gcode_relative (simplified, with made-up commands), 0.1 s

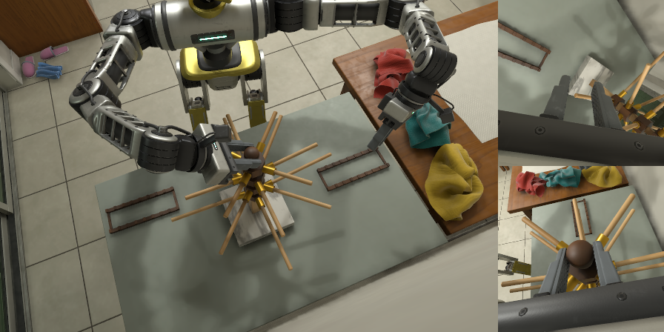R 503 55 389, -18 75 -64, 97 25 3, 32. L 466 363 296, 33 -39 -86, 52 -68 51, 30. Base. Camera 810 37 1005, -42 2 -91, 12 99 -4

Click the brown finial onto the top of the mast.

T1 G91 G1 X-0.3 Y-0.2 Z-2.0 A0.0 B0.0 C0.0 S0.0
